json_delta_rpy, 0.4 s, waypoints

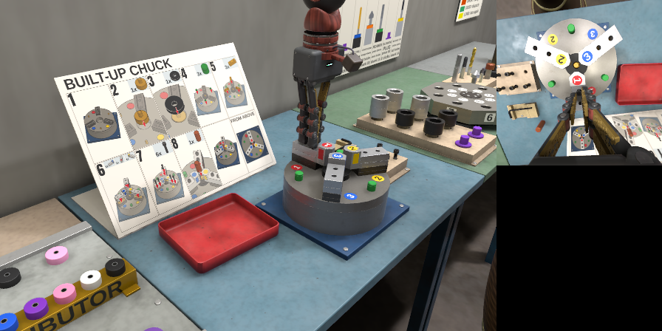R 519 243 151, 0 0 -100, -14 99 0, 11. Camera -93 780 507, 75 -47 -47, -53 -85 1

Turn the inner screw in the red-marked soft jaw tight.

{"arm": {"position": {"x": -0.9, "y": -0.3, "z": 1.4}, "rotation": {"roll": 0.0, "pitch": 0.0, "yaw": -1.4}, "grip": 0.19}}
